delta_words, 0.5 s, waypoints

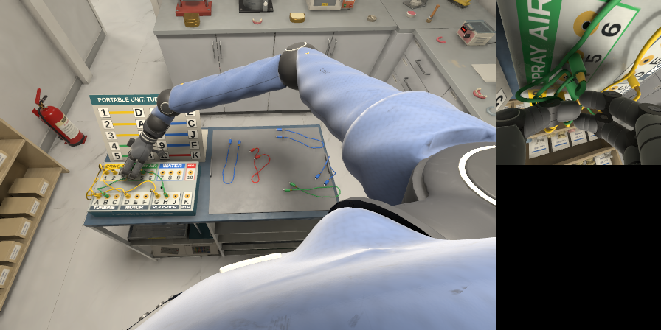R -482 805 462, -63 67 -39, 27 -29 -92, 0, tips 0 -9 160, 15 10 160, -15 5 161. Base. Head -25 58. Camera 899, 0 85 52, 100 0 0

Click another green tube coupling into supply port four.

R right 7 down 2 away 7 tipright 1 open 1t500511492i500491495m500489494 B500500500 E501500
